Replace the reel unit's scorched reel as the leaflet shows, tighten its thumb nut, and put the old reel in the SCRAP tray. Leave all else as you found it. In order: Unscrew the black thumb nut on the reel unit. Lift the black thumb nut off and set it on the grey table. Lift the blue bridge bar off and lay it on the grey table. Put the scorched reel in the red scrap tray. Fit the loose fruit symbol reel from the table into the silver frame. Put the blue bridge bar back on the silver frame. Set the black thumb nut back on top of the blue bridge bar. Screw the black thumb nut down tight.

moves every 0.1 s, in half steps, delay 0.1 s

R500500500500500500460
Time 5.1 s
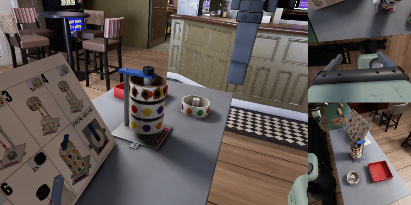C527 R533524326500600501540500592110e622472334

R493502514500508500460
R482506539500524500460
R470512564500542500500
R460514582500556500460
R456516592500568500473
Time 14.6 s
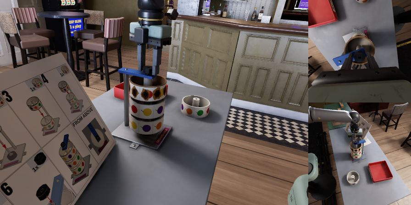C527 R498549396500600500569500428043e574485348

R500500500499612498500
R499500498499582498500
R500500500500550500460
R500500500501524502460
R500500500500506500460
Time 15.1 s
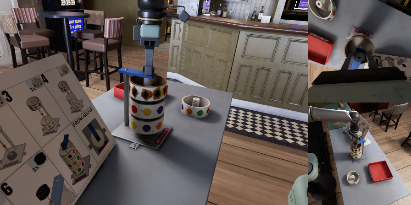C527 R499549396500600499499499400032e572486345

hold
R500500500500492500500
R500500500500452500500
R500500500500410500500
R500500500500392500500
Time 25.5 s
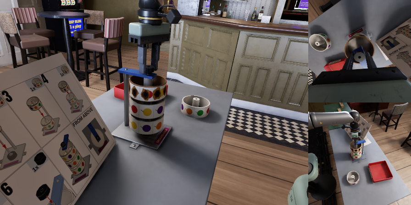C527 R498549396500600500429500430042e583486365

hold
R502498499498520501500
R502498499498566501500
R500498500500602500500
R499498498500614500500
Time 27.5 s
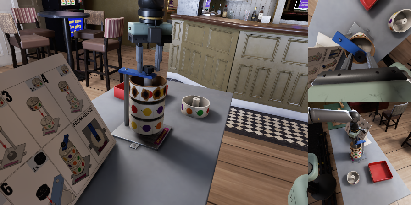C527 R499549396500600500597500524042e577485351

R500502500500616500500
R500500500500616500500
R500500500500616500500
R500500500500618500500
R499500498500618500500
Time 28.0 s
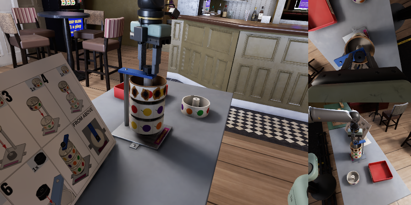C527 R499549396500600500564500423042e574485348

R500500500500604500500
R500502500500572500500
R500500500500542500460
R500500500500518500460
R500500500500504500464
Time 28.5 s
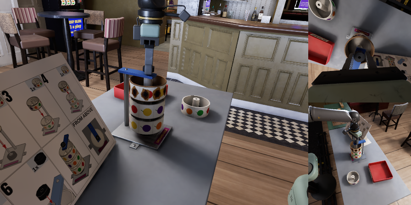C527 R499549396500600500498500400031e572486344

hold
R500500500500480500500
R500500500500438500500
R500500500500404500500
R500500500500390500500
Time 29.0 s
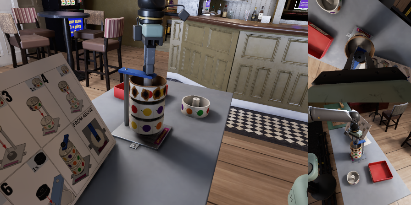C527 R499549396500600500529500404031e573486345

R500500500500388500500
R500500500500390500500
R500500500500390500500
R500500500501388502500
R500500500501390502500
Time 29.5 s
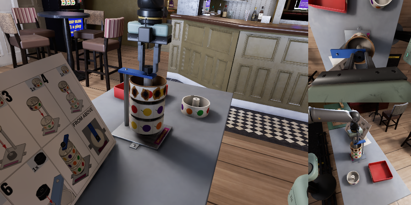C527 R499549396501600500598499478031e575485349

R500500500501390502500
R500500500501388502500
R500500500501388502500
R500500500501390502500
R500500500499390503500
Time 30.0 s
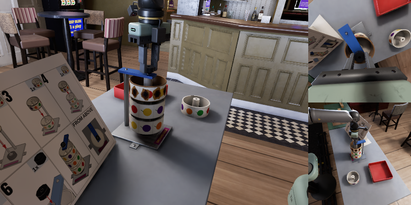C527 R499549396501600501567499574031e577485353

R500500500498390501500
R500500500498390501500
R499500498499390503500
R499500498498388501500
R499500498498388501500
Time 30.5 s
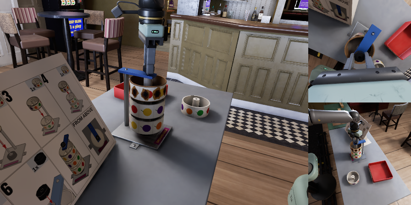C527 R499549396500600501469499595031e580484357

R500500500498390501500
R499500498498390501500
R499500498498388501500
R499498498498388501500
R499498498498390501500
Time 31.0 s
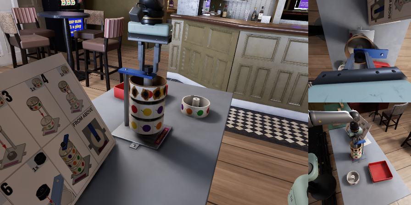C527 R498549396500600500402500519031e581485361

R499496498498390501500
R499496498498388501500
R499496498498406501500
R499494498498450501500
hold
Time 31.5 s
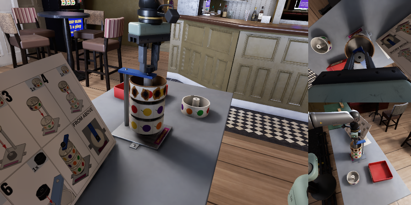C527 R498549396500600500427500432031e583486365

hold
R500500500500500500500
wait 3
R500500500500500500511
hold
hold
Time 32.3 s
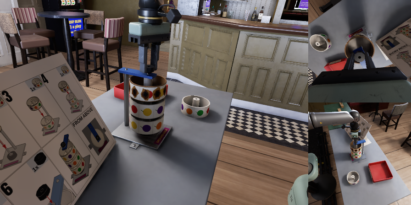C527 R498549396500600500429501430033e583486365

hold
hold
R500498500498532501500
R500496500498580501500
R499496498500608500500
R499500498500616500500
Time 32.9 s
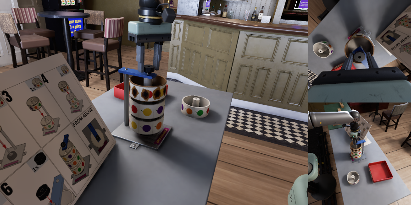C527 R498548396500600499412500453042e583485364

R500500500500616500500
R503500501499618498500
R500500500499618498500
R500502500500616500500
R500502500500616500500
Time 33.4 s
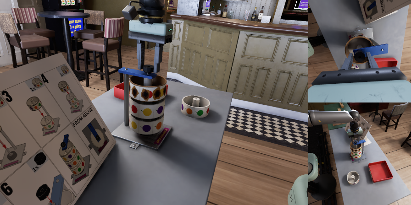C527 R498548396500600500419500559042e581485359

R500500500499616498500
R500500500499618498500
R500500500500618500500
R500500500500616500500
R500502500499616498500
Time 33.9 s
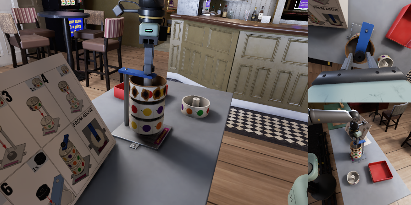C527 R499548396500600501517500599042e579484355

R500502500499618498500
R500500500500616500500
R500500500500616500500
R500500500500616500500
R500500500500618500500
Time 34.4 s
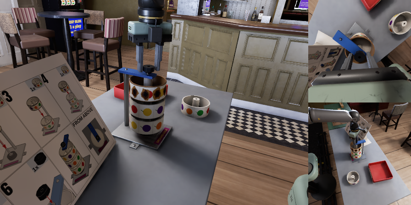C527 R499548396500600500596500528042e577485351

R500500500500618500500
R500502500499616498500
R500502500500616500500
R500500500500618500500
R499498498500618500500
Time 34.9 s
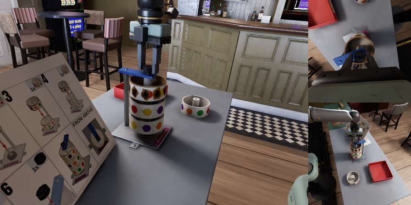C527 R499549396501600500568500426042e574485348

R498500501500594500500
R500500500500562500460
R500500500500534500460
R500502500500512500468
hold
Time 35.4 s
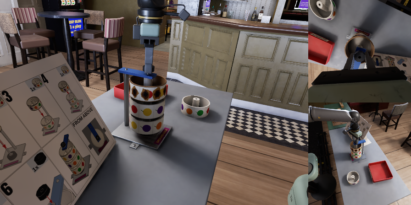C527 R498548396500600500499500400031e572486345

hold
R500502500500468500500
R500500500500422500500
R500500500500394500500
R500500500500386500500
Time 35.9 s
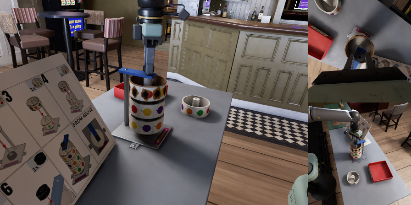C527 R498548396500600500526500403031e573486346

R500500500500386500500
R500500500501386502500
R500500500501386502500
R500500500500386500500
R500500500501386502500
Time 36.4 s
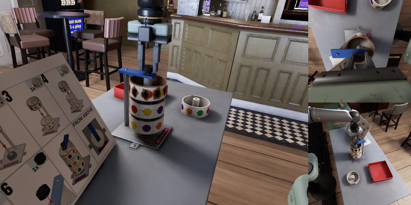C527 R499548396501600500597499477031e575485350

R500500500499386503500
R500500500498386501500
R500500500498386501500
R500500500499386503500
R500500500498386501500
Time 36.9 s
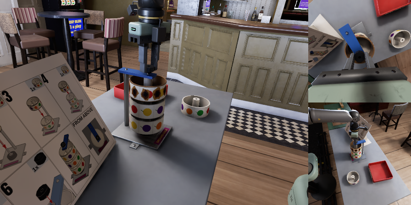C527 R499548396501600501565499576031e578485354

R500500500498386501500
R499500498498386501500
R499500498498386501500
R499500498498386501500
R499498498498386501500
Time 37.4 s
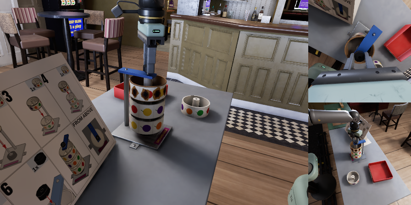C527 R499548396500600501463499593031e580484357

R499498498498386501500
R499496498498386501500
R500498500498386501500
R500498500500416500500
R500498500501464502500
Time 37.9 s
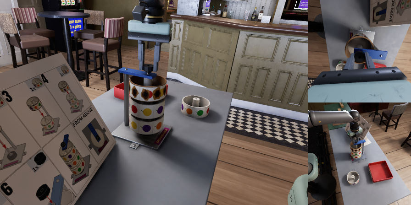C527 R498548396500600500401500511031e582485362

hold
R500500500500500500500
hold
hold
R500492500
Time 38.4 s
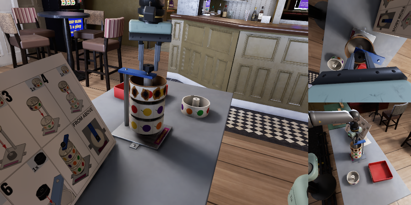C527 R498548396500600500400500494031e582485362

R500482500
R500476500
R502478499
R500486500
hold
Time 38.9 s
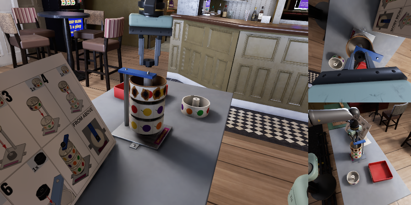C527 R498543396500600500400500495031e582485362

hold
hold
R504500498500502500500
R522496490500514500500
R546496481500530500500
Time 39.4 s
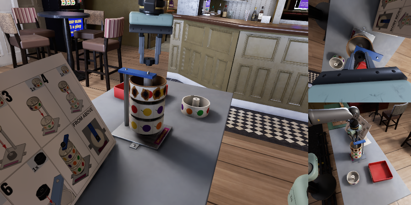C527 R499543396500600500400500497031e582485362

R568504471500550500500
R579518466499566498500
R579538466499576498500
R571556468499582498500
R558570474499586498500
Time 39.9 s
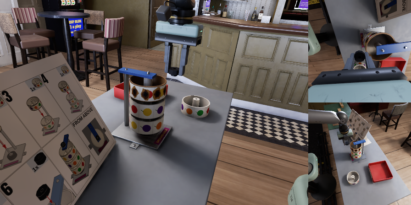C527 R518549388499600500414499552031e598476350

R547580479500586500500
R536590483500588500500
R530592489499588498500
R521594493499584498500
R515596493500582500500
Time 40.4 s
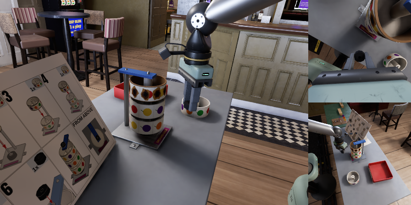C527 R530572383500600500480500598031e603474345

R511598495500576500500
R507594497500566500500
R504580498500546500500
R500562500500526500500
R500540500
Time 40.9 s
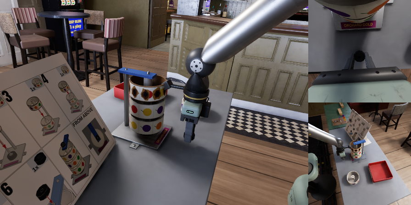C527 R532597382500600500538500593031e593478351

R500524500500502500520
R500510500
hold
hold
hold
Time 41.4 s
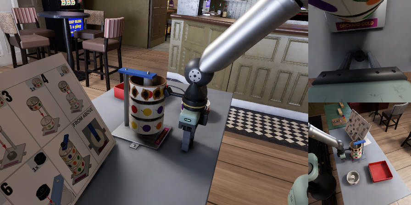C527 R532602382500600500540500592051e589479353

hold
R500474500
R500446500
R496420502
R491406504
R485400507
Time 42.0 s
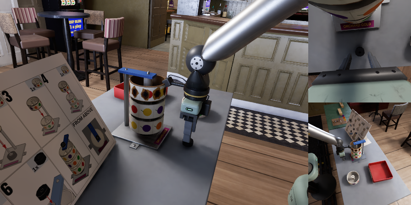C527 R531591382500600500540500592051e595477349

R478400510
R467402515
R457408517
R448414521
R440420527
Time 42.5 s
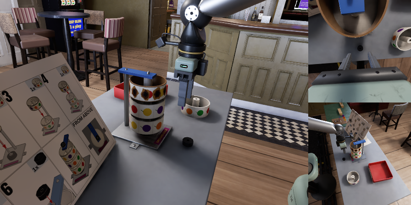C527 R524564385500600500540500592051e600475346

R431432531
R421442534
R414454537
R412468538
R417490535
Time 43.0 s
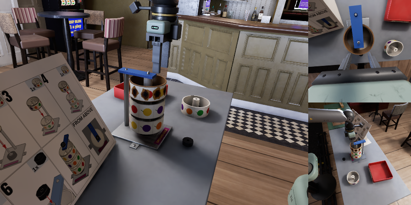C527 R505545394500600500540500592051e585481354

R432510529
R460532518
R484544507
R496538502
R498528501
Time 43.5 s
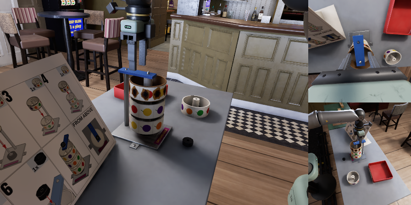C527 R490549400500600500540500592051e572490361

R500514500
hold
hold
R500500500500500500460
R500500500500500500460
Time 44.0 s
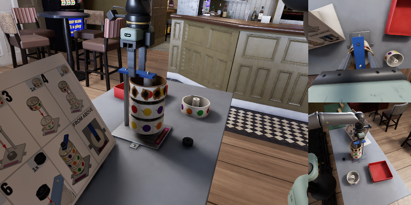C527 R490552400500600500540500592051e572490361

R500500500500500500460
R500500500500500500490
R500500500500500500490
R500500500500500500490
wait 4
R500484500
R500468500
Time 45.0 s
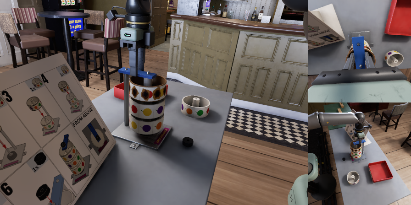C527 R490552400500600500540500592031e572490361

R500464500
R500470500
R500482500
hold
hold
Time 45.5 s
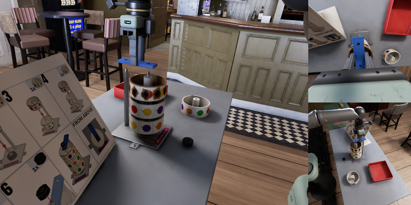C527 R490545400500600500540500592031e571490361

hold
R511496475
R522494446
R534496419
R538508408
R540522405
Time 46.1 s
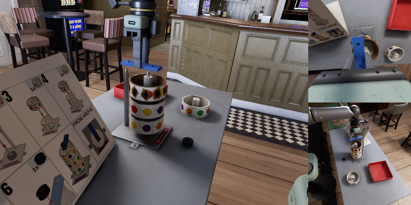C527 R494544390500600500540500592031e578485355

R539538406
R536556415
R532568426
R525582438
R521592449
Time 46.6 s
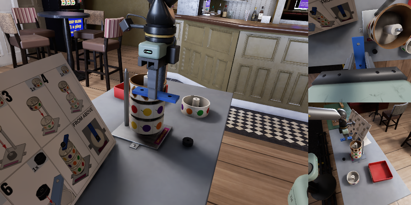C527 R505557366500600500540500592031e590478344

R516598462
R512602473
R507604481
R505604487
R504592494
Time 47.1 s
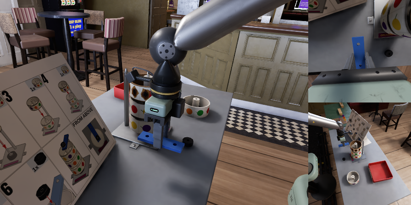C527 R509584356500600500540500592031e585479344

R501574497
R500550500
R500530500500500500519
R501512502
R500502500
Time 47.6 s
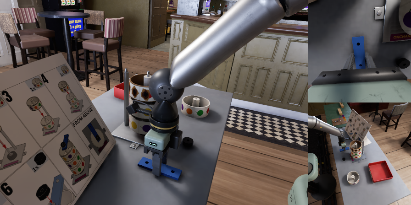C527 R509602355500600500540500592048e576484346

R500500500
hold
hold
R500474500501502502500
R499446503503504503500
R498420505504508505500
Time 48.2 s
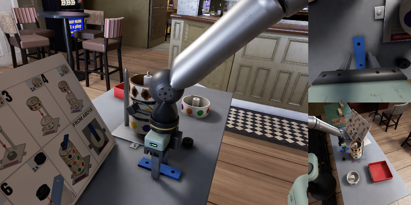C527 R509601355500600500541500591050e577483346

R494408511505510506500
R494402520508512507500
R493402527508514507500
R490406535508516507500
R487408543509518509500
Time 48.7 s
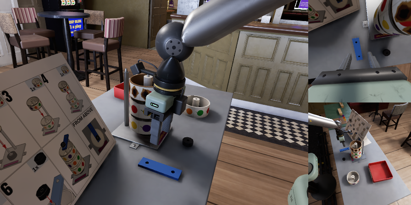C527 R508576359494600507550497587050e591477341

R485414553507516510500
R482420563507516510500
R479428571508516512500
R479436575508516512500
R479446584507516510500
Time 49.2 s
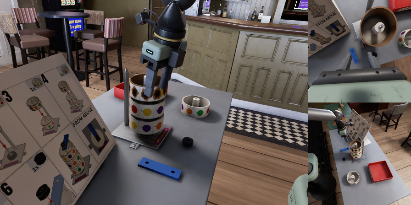C527 R503552374485598515563497578050e596475341

R476458588507514510500
R477478581506510508500
R481500566503508507500
R489524538
R496544515501502502500
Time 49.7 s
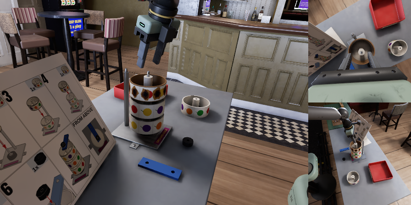C527 R497544396480595522572499569050e591477346

R499560503
R500566500
R500552500
R500532500
R500516500
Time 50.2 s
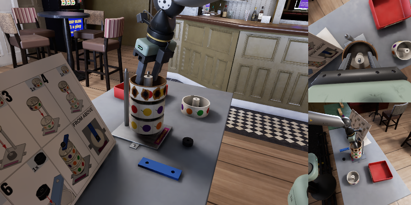C527 R497558398479595522573500569050e588479348

hold
hold
R500500500500500500460
R500500500500500500460
R500500500500500500460
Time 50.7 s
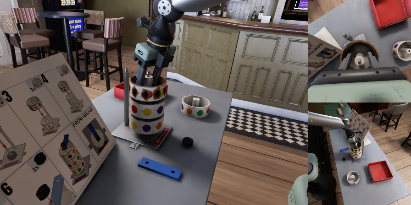C527 R497560398479595522573500569045e588479348

R502500499500500500490
R502500499500500500490
R500500500500500500490
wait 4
R500474500
R500448500
R502430499
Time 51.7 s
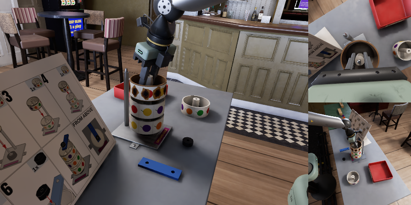C527 R497558398479595522573500569024e588479348

R500424500
R500424500
R498430505
R497448523
R496472544
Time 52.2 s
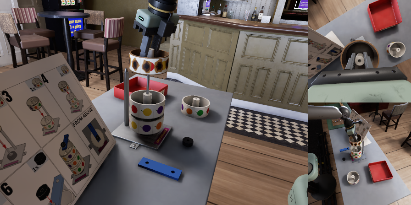C527 R497538398479595522573500569024e591478347

R494500569
R491520587
R491534596e468526552
R490542595
R490548590
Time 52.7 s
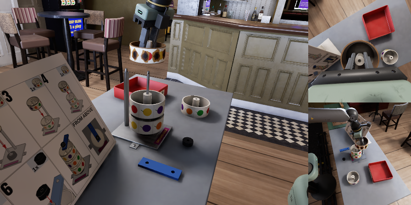C527 R495539418479595522573500569024e584483356

R491552587
R493552587
R493554587
R491558583
R491560583
